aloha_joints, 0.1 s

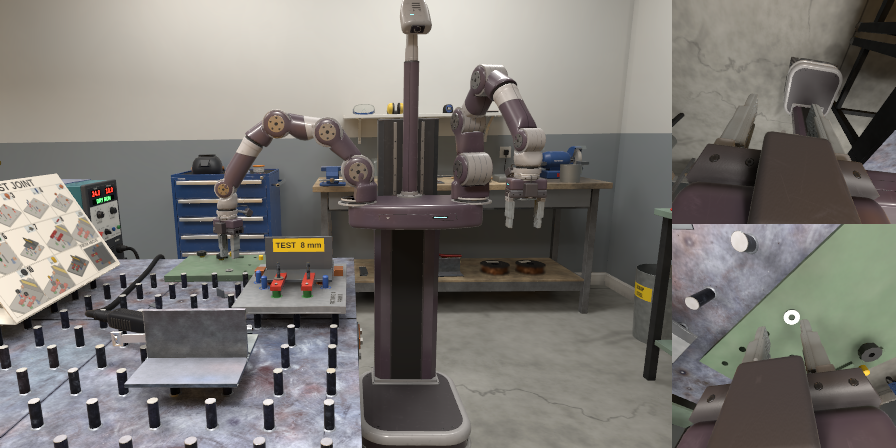R joints 87 37 31 78 1 34 -59, 85 -626 85, 1 0 -100, -50 -87 -1, 41. L joints 15 -15 47 106 0 43 -17, 328 261 232, -1 0 -100, -3 -100 0, 65. Torso joints 687. Base. Camera 1570 -211 481, -98 -3 -19, -3 100 -2
[0.270, -0.263, 0.816, 1.846, 0.005, 0.752, -0.304, 0.69, 1.521, 0.648, 0.536, 1.364, 0.023, 0.592, -1.022, 0.44, 0.687, 0.000, 0.000, 0.000]

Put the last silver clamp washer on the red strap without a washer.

[0.270, -0.262, 0.816, 1.846, 0.003, 0.751, -0.304, 0.69, 1.541, 0.680, 0.533, 1.336, 0.012, 0.582, -1.033, 0.44, 0.687, 0.000, 0.000, 0.000]
